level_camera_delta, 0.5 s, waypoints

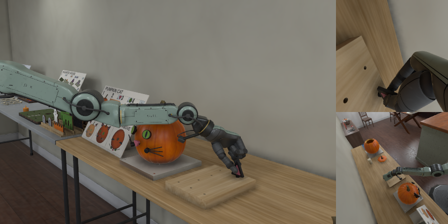R 245 430 1123, 41 78 -48, 76 0 64, 0, tips 20 43 148, 22 65 151, 8 52 87, -13 49 77. Base. Camera 1244, 0 20 98, 100 -1 0

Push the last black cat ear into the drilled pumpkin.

R498471500501500500500t501513496i503486495m500500494r500500495 B500500500
